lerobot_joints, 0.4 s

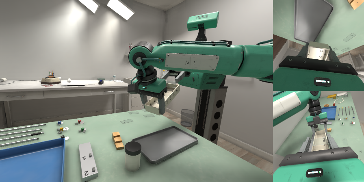R joints 87 -12 -92 103 -158 83 91, 483 301 1046, 76 48 -43, 51 -86 -7, 59. L joints 80 54 -79 84 106 -104 63, 577 358 941, -37 -21 -90, 51 -86 0, 64. Torso joints 602. Camera 788 765 1091, -31 -93 -19, -95 31 5
{"right_j1.pos": 86.9, "right_j2.pos": -12.2, "right_j3.pos": -91.5, "right_j4.pos": 102.5, "right_j5.pos": -157.8, "right_j6.pos": 83.2, "right_j7.pos": 91.1, "right_grip.pos": 54, "left_j1.pos": 80.0, "left_j2.pos": 54.1, "left_j3.pos": -79.3, "left_j4.pos": 84.0, "left_j5.pos": 105.9, "left_j6.pos": -104.3, "left_j7.pos": 62.8, "left_grip.pos": 58, "t1.pos": 601.9}

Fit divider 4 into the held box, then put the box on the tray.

{"right_j1.pos": 88.3, "right_j2.pos": -12.6, "right_j3.pos": -93.0, "right_j4.pos": 102.4, "right_j5.pos": -157.0, "right_j6.pos": 83.3, "right_j7.pos": 93.1, "right_grip.pos": 44, "left_j1.pos": 80.0, "left_j2.pos": 54.1, "left_j3.pos": -79.2, "left_j4.pos": 84.0, "left_j5.pos": 106.1, "left_j6.pos": -104.4, "left_j7.pos": 62.7, "left_grip.pos": 49, "t1.pos": 602.1}
